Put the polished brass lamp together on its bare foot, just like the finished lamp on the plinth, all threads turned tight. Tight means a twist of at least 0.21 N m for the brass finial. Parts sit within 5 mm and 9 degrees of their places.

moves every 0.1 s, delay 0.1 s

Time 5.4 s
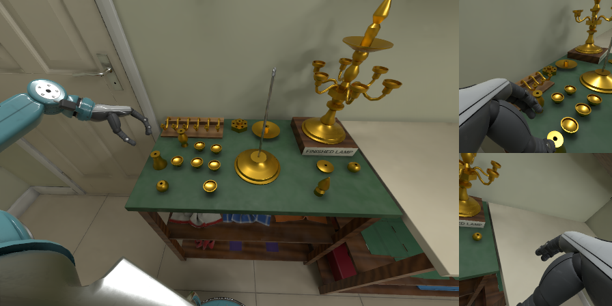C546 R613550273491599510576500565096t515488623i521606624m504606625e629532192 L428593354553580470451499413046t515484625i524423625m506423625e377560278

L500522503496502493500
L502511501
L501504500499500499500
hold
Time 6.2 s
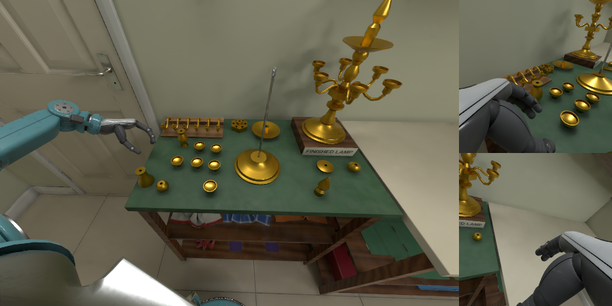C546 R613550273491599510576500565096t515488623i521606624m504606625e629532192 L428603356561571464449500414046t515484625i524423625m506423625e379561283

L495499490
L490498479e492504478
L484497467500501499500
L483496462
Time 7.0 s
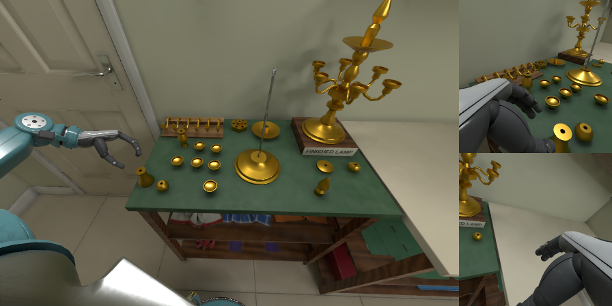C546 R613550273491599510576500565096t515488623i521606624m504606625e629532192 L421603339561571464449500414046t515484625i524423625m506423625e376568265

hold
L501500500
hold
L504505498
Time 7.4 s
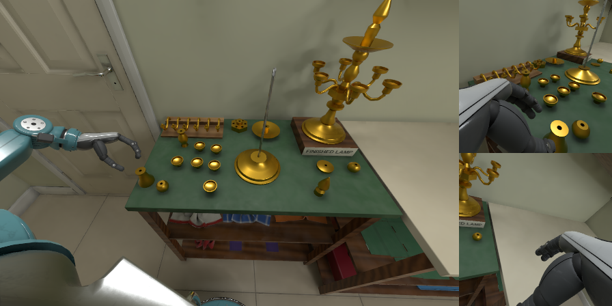C546 R613550273491599510576500565096t515488623i521606624m504606625e629532192 L421603338561571464449500414046t515484625i524423625m506423625e376568264

L510512494
L514516491
L514516491
L512514493t500496500i500501500
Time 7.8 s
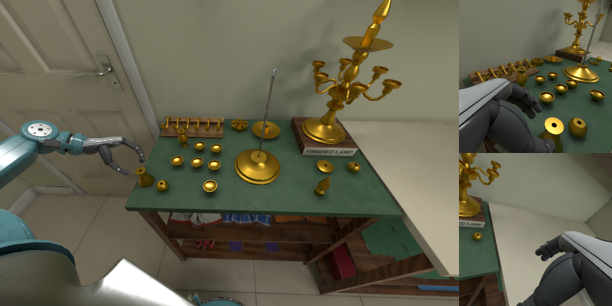C546 R613550273491599510576500565096t515488623i521606624m504606625e629532192 L425607336561571464449500414046t515484625i524423625m506423625e377570263

L510512494t500492499i500503500m500503500e500502496
L507509495t500497500i500501500m500501500
L504504497t500493499i500503500m500503500
Lt500502500i500501500m500501500
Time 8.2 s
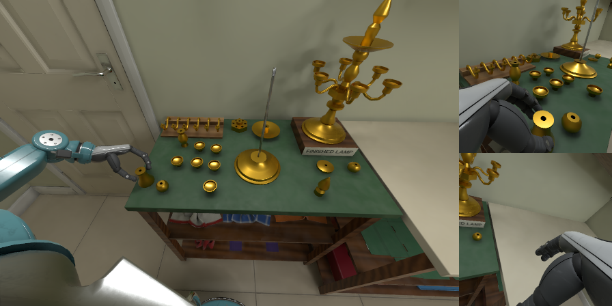C546 R613550273491599510576500565096t515488623i521606624m504606625e629532192 L429612333561571464449500414038t515478624i524425625m506425625e377571261

hold
Lt500497500i500505500m500504500
Lt500497500m500505500
Lt500496500i500505500
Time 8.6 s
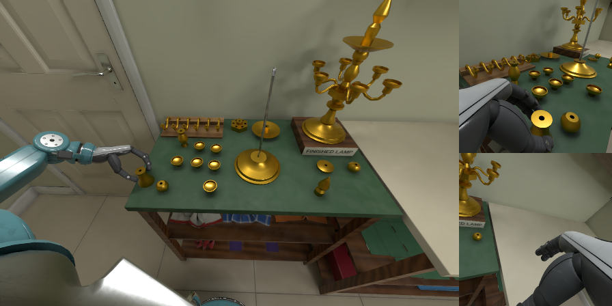C546 R613550273491599510576500565096t515488623i521606624m504606625e629532192 L429612333561571464449500414034t515477624i524428625m506428625e377571260

Lt500497500i500505500m500505500
Lt500497500i500505500m500505500
Lt500497500i500505500m500505500
Lt500497500i500505500m500499500
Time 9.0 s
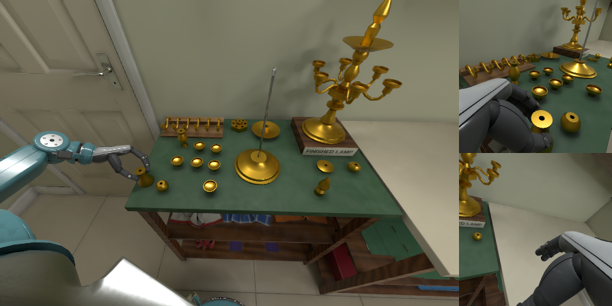C546 R613550273491599510576500565096t515488623i521606624m504606625e629532192 L429612333561571464449500414025t515473624i524435626m506433625e377571260

Lt500496500i500503500m500499500
Lt501489497i499506498m500506498
Lt502477492i498512495m499513495
Lt503468486i497518493m499517493
Lt503469487
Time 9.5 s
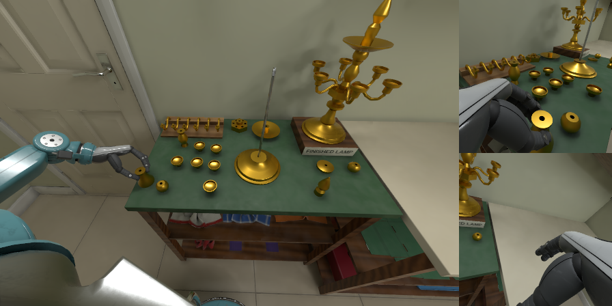C546 R613550273491599510576500565096t515488623i521606624m504606625e629532192 L429612333561571464449500414019t515470624i524437625m506435625e377571260

Lt503469487m500517494
Lt502476491i498514495m500514495
Lt502479492i498512496m500512496
hold
Lt502478492
L500499500
L500491500
L500482501
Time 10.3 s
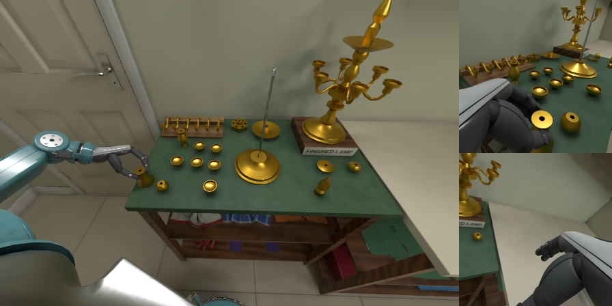C546 R613550273491599510576500565096t515488623i521606624m504606625e629532192 L429612333561571464449500414019t515470624i524438625m506435625e377571260

L502480505500501500500t503475491i498514496m499513495
L504485511500503500500t504471489i498515495m499514494
L510488525500505500500t505468486i498517493m499516493
L516489535500506499500
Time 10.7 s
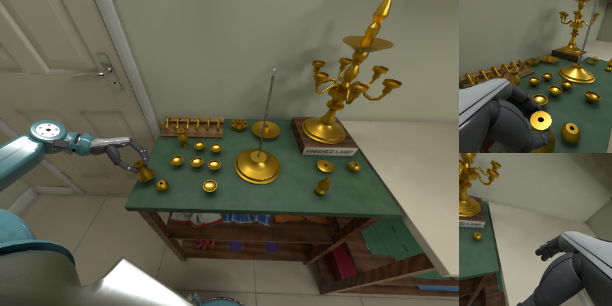C546 R613550273491599510576500565096t515488623i521606624m504606625e629532192 L430605336560571462447500415018t514470624i524438625m506436625e376569263

L518489535500505500500e505475544
L517489527500503500500i497515494e505474536
L517489522501503500500e506475530
L517488521501503500500e509481529
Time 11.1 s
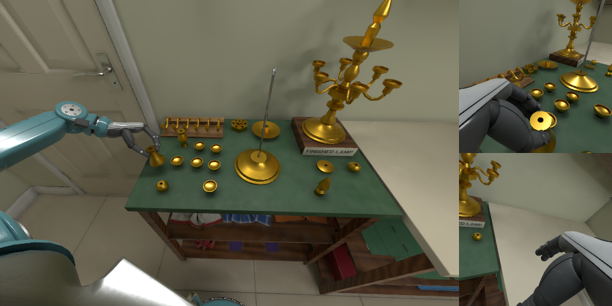C546 R613550273491599510576500565096t515488623i521606624m504606625e629532192 L438601349557570458441500419018t514470624i524439625m506435625e378560280

L518483519500503500500e511493524
L521478516500502500500e513510519
L526475514501502500500e515519516
L532469510501503500500
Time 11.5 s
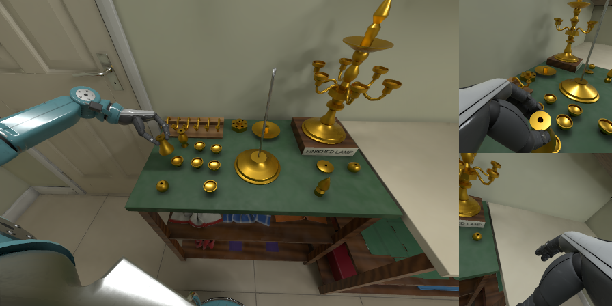C546 R613550273491599510576500565096t515488623i521606624m504606625e629532192 L446595356555571455437500422018t514470624i524439625m506435625e383558290

L537462506
L539458502500501499500
L538457498501501499500
L538458497
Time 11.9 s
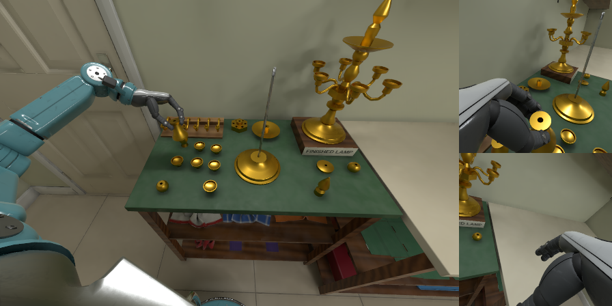C546 R613550273491599510576500565096t515488623i521606624m504606625e629532192 L461580358554571454435500424018t514470624i524439625m506435625e389561298

L538458496500499500500
L538458496t507468486
L538458496500498499500
L538458497500497499500
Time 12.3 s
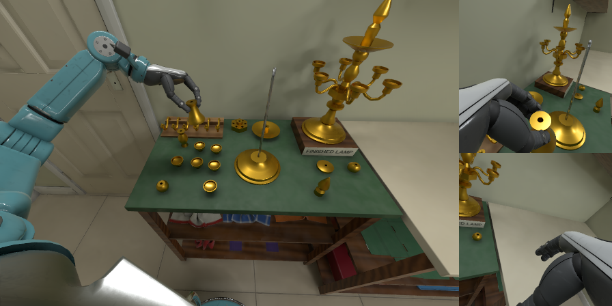C546 R613550273491599510576500565096t515488623i521606624m504606625e629532192 L476563356554571454435500424018t515470624i524439625m506436625e396561306

L538458498500496499500
L538458499500496499500
L538459499500495499500
L538459499501495500500
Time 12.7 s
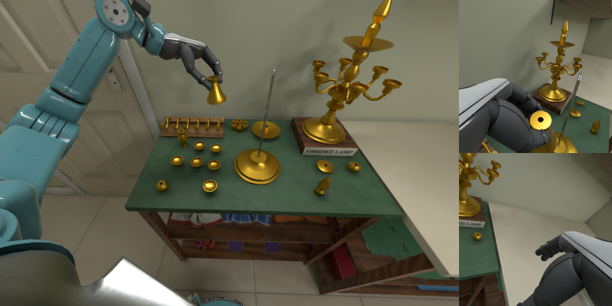C546 R613550273491599510576500565096t515488623i521606624m504606625e629532192 L492546356556571457439500420018t516470624i524438625m506436625e407557315

L538459500501495500500
L538459500500495499500
L536461500500494499500
L529468500500495500500
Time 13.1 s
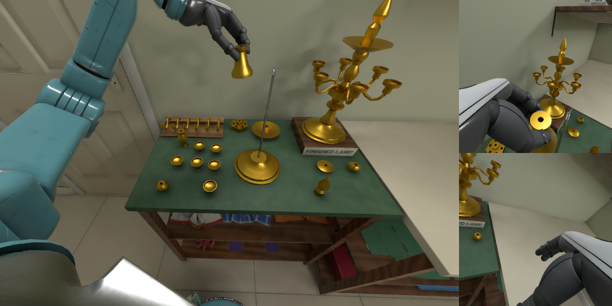C546 R613550273491599510576500565096t515488623i521606624m504606625e629532192 L508529356559571461445500416018t516470624i524438625m506436625e422549324

L521476500
L511487500500498499500
hold
hold
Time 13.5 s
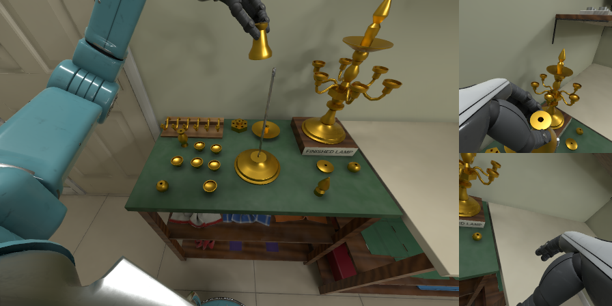C546 R613550273491599510576500565096t515488623i521606624m504606625e629532192 L516521356561571464449500414018t516470624i524438625m506436625e432541327

hold
L500499500
L505499497501500502500
L513499493503501505500
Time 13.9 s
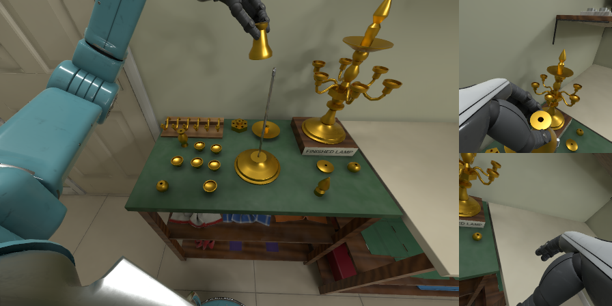C546 R613550273491599510576500565096t515488623i521606624m504606625e629532192 L516521356561571464449500414018t516470624i524438625m506436625e431542327

L520499488504501508500
L523500486505500509500
L519502488504500508500
L511506493
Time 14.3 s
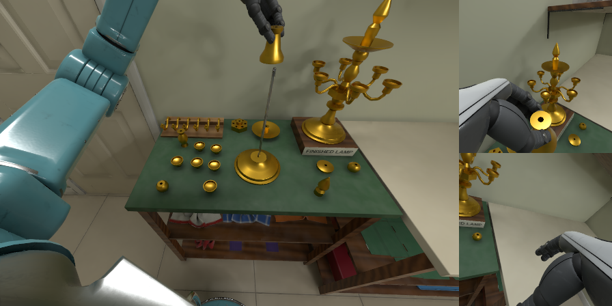C546 R613550273491599510576500565096t515488623i521606624m504606625e629532192 L524522352552579468449500414018t516470624i524438625m506436625e438538327

L504509498501500501500
L500509500e494504500
L499509500500500500500
L499510500
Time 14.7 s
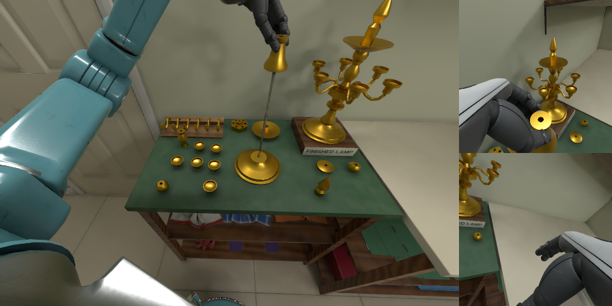C546 R613550273491599510576500565096t515488623i521606624m504606625e629532192 L526526350551581469449500414018t516470624i524438625m506436625e439538327

L500518500
L500530500t504468486i497516494
L499542500
L499549500
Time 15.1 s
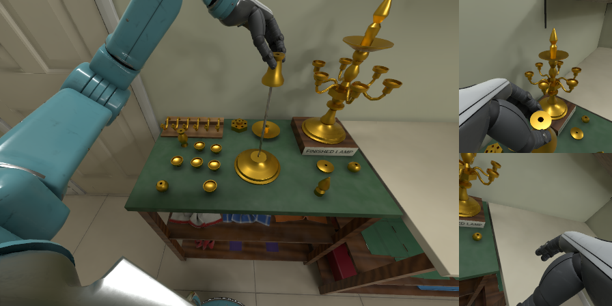C546 R613550273491599510576500565096t515488623i521606624m504606625e629532192 L526536351550581469449499414018t516470624i524438625m506436625e436543327

L499551500
L500552500
L500553500
L500553500e486524490
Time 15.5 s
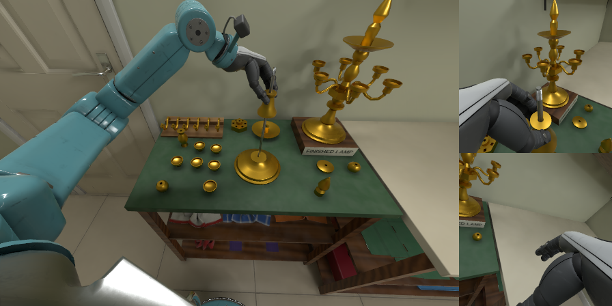C546 R613550273491599510576500565096t515488623i521606624m504606625e629532192 L526558351551581469449499414018t516470624i524438625m506436625e430556325

L499553500
L499552499
L500552499
L500550500
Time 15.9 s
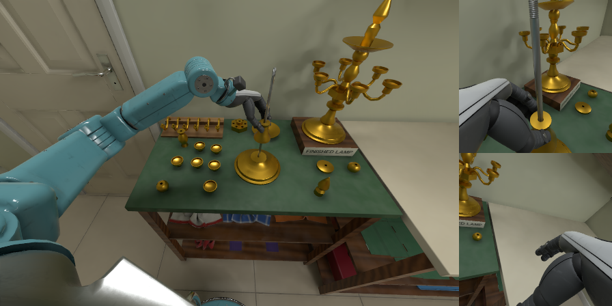C546 R613550273491599510576500565096t515488623i521606624m504606625e629532192 L526580351551581469449499414018t516470624i524438625m506436625e425566320

L500543500
L500531500
L500519500
L499512500
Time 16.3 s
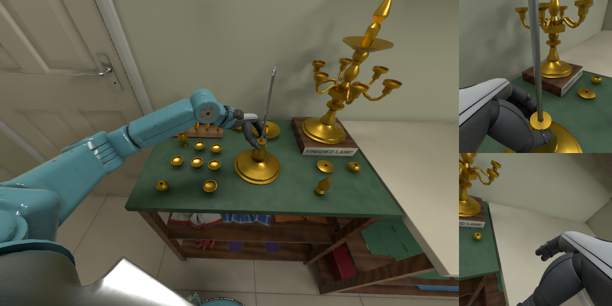C546 R613550273491599510576500565096t515488623i521606624m504606625e629532192 L526597351550581469449499414018t516470624i524438625m506436625e423574316

L499507499
hold
L500500500
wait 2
Rm500499500
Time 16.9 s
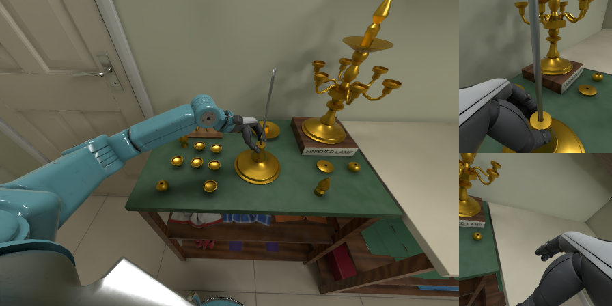C546 R613550273491599510576500565096t515488623i521606624m504606625e629532192 L526600351551581469449499414018t516470624i524438625m506436625e423576316

Ri498500500m500485500
Ri496500500m500453485
Ri495500500m501445465
Rm502458453
Ri498500500m502482464
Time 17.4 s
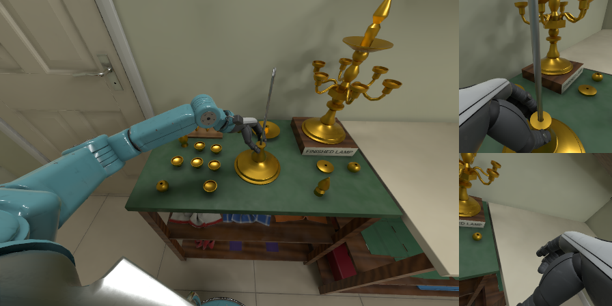C546 R613550273491599510576500565081t515488623i518606624m504561611e629532192 L526599351551581469449499414018t516470624i524438625m506436625e423576316

hold
hold
hold
L500501500t501483494i498508497m500508497
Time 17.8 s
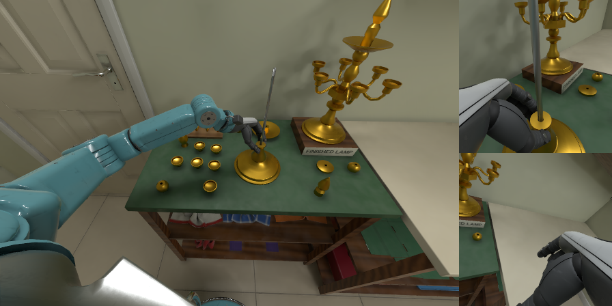C546 R613550273491599510576500565072t515488623i516605624m506544575e629532192 L526600351551581469449499414019t516471624i524438625m506436625e423576316

Lt499500500i500501500m500501500
Lt500501500i500499500m500499500
Lt500501500i500499500m500498500
Lt500501500i500498500m500497500
Lt500502500i500498500m500497500
Lt500508500i500490500m500491500
Lt500508500
